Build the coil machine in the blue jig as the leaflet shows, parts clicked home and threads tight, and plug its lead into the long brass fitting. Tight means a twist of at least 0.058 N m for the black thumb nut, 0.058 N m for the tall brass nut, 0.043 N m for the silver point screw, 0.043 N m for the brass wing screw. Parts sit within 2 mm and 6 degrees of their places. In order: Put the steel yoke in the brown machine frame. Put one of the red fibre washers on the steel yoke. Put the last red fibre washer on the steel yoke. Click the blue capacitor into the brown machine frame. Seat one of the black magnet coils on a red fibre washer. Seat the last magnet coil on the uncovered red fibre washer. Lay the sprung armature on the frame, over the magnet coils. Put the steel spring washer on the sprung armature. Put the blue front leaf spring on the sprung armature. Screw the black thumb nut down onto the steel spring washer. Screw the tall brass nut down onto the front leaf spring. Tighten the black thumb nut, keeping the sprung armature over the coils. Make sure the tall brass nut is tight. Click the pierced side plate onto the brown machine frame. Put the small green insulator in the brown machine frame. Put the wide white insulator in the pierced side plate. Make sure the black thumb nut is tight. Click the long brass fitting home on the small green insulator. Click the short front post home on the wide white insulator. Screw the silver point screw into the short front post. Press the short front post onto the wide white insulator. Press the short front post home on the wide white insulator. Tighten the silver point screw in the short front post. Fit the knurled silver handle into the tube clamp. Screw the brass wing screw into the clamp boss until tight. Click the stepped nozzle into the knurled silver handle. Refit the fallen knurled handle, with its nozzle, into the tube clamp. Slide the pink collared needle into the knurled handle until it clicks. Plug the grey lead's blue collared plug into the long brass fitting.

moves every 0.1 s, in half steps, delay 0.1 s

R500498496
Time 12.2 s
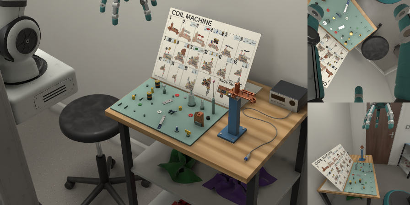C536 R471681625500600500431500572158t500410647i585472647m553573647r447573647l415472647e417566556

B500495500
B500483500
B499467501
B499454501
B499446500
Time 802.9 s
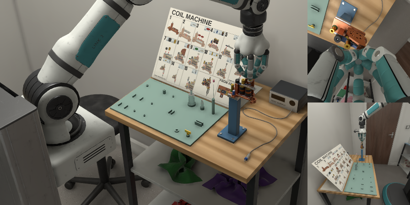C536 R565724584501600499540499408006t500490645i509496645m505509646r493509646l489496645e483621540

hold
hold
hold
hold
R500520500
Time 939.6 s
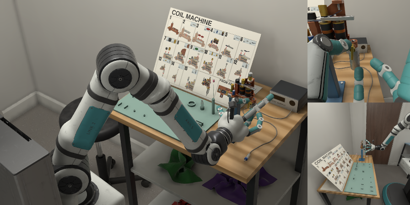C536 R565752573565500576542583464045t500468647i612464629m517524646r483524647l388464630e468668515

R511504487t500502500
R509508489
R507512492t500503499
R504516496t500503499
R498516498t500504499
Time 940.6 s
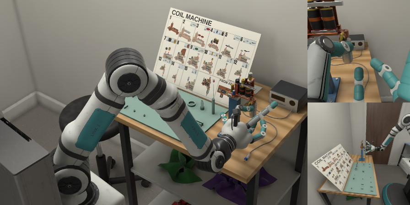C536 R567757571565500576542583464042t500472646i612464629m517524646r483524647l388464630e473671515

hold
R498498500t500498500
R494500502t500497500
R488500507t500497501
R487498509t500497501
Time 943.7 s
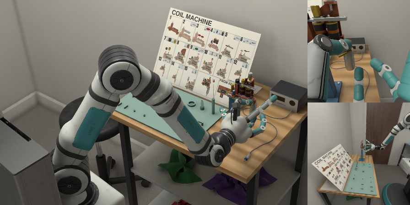C536 R567752571565500576542583464045t500468647i612464629m517524646r483524647l388464630e469668514

hold
R502500496t500505498
R504502494
hold
Rt500506498
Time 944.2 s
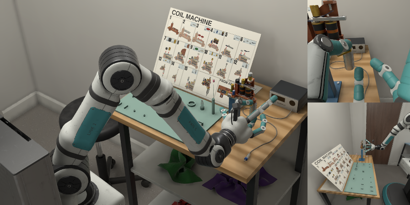C536 R567752571565500576543583464045t500468647i612464629m517524646r483524647l388464630e469669514

R502500496
hold
Rt500507498
R502504494
R504506494
Rt500508497
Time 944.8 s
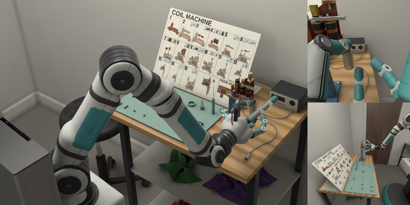C536 R567752571565500576543583464045t500468647i612464629m517524646r483524647l388464630e469669514

hold
hold
R504506496t500509496
R504508494t500510496
R504508494
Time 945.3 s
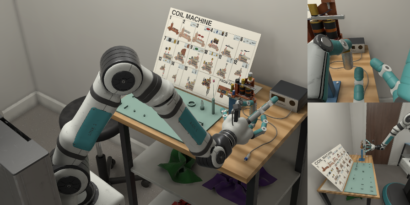C536 R567753571565499576543583464045t500467647i612464629m517524646r483524647l388464630e470669514

Rt500511496
Rt500512496
hold
Rt500513495
R504508496
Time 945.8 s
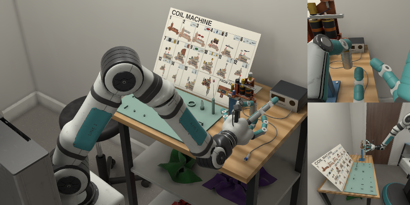C536 R568753570565499576543583464045t500468647i612464629m517524646r483524647l388464630e471669514

R504510494t500513495
Rt500514494
Rt500515494
Rt500516494
hold
Rt500517493
R502504496t500518493
R500498498
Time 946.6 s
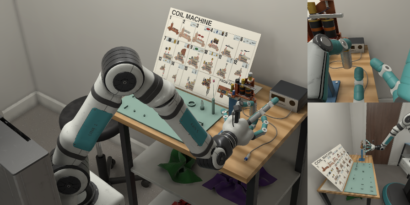C536 R568753570565499576543583465046t500467647i612464629m517524646r483524647l388464630e471670514

R498494496t500518492
R494492494t500516493
R489494487
R485496481t500510495
R482498477t500507496
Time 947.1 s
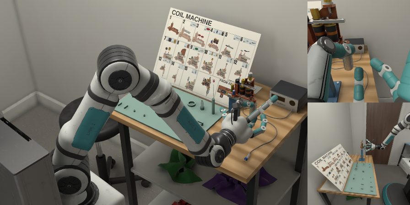C536 R566751568565500576542583464036t500481642i612464629m517524646r483524647l388464630e467667513

R485500481t500499500
R491498489t500489505
Rt500488505
Rt500491504
Rt500495502
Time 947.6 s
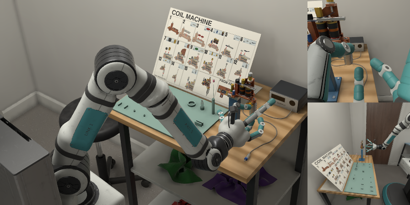C536 R564751566565500576542583464042t500472646i612464629m517524646r483524647l388464630e466667512

R496498496t500498501
R485498483
R476498473
R483498479
R493498490
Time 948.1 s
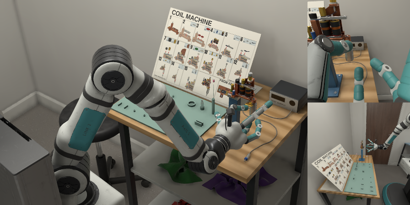C536 R561751563565500576542583464043t500470647i612464629m517524646r483524647l388464630e465666511

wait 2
Rt500499500r499500500
Rt500491503m505507503r494507502
Rt500472506m517523506r483523505
Rt500457504m528539503r473537503
Rt500453497m529540497r473538498
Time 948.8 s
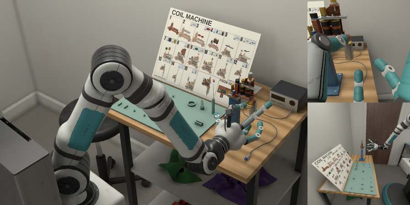C536 R561751562565500576542583464093t500444653i612464629m532544653r468544652l388464630e464666510

Rm521529494r479529494
Rt500480495
hold
Rr498503499
Rt500500499
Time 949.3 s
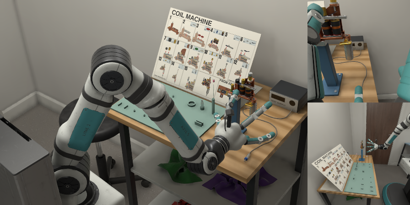C536 R561751562565500576542583464158t500408647i612464629m553572647r447572646l388464630e464666510

R498494500498500498500t500504500m499499500r501498500l499500499
R498472500492502493500t500507500m497496500r504495500
R494446502483506483500t500509500m495493500r506492500
R485418515470508472500t500510500m494492500r506492500
R476406530458508463500t500510500m494492500r506492500
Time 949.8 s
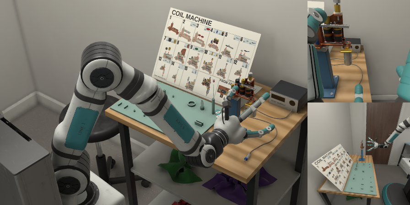C536 R560741564568502574550572452145t500419647i612464629m548566647r453565647l389464631e453661510

R457422555447506461500t500508500m494492500r506492500
R443452576440500466500t500506500m494491500r507491500
R435486586434496472500t500505500m494491500r507491500
R438510588430492476500t500506500m494491500r507490500
R441520588428486479500t500507500m493491500r507490500
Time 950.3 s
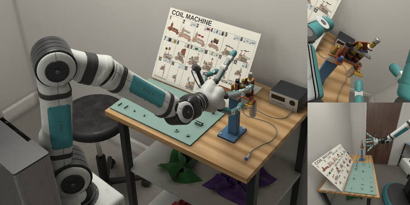C536 R546732583570521568565519427117t500430647i612464629m539553647r463552647l389464631e428657509

R447516586431482480500t500508500m493491500r507490500
R455506579439480482500t500508500m493491500r507491500
R463500573445478485500t500508500m493491500r507491500
R470494570447478487500t500508499m493491499r507491497
R473486574449476487500t500508500m493490495r507490493
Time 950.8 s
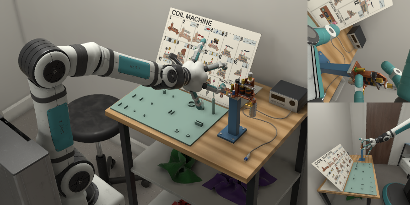C536 R535734604564548560576469443086t500442647i612464629m529539647r473538646l389464631e426656508

R473480580449474487500t500509500m493490491r506491490
R477486584447470489500t500510500m494491489r506491489
R479496585445466493500t500511497m494492490r506492492
R485520577442466500500t500511493m494492494r506492496
R492554559438466508500t500511490m494492497r506491498
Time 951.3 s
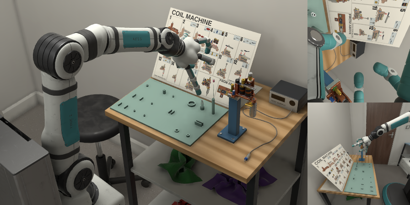C536 R529733626553571546583445489052t500458644i612464629m518525634r483524633l389464631e435658520

R499584540437464516500t500510489m494492499r506491499
R504598526437462522500t500510493m497496500r503496500
R505606516442462526500t500510496m497496500r503496500
R507610510448462529500t500508499m497496500
R508608503456466531500t500506500
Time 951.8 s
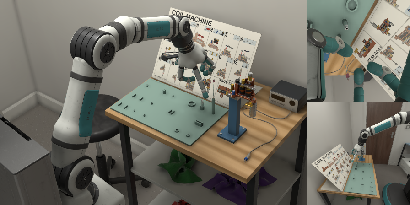C536 R529760633525596513585472544028t500474633i612464629m512517633r489516633l389464631e454671546

R508600499466472530500t500505500
R506580496477480523500t500501500
R504554496487488515500t500503498i498501502m499498498r501498498l500500499
R502530496492494506500t500502500i501500500m500500499r500500501l498499498
R502512496498498502500t500501500r500499500l498499498
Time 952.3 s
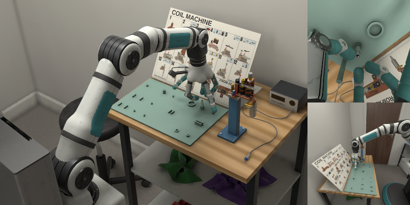C536 R529779632506600496579498561022t500479632i612464630m510514632r490514632l390465632e465684558

Rt500502499i498501502m499499499r501499499l499499499
Ri494502505l503501502
R500498498500500500500t500500501i500499500m501501501r500501500l498499498
R500510498t500501500i500499500m500500501r500499500l499500499
R502532496t500502499i496501503m500499500r501499500l503501503
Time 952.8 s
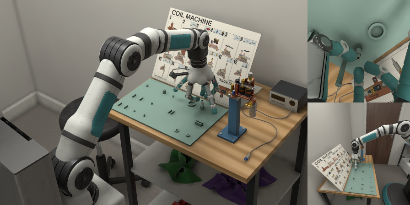C536 R530780632506600496579498561020t500480632i611464631m510514632r490514631l389464631e466685559

R504540494t500501500i502500498m500501501r499501501l498500498
R504532494l498499498
R502516496
Ri502499498l497499497
hold
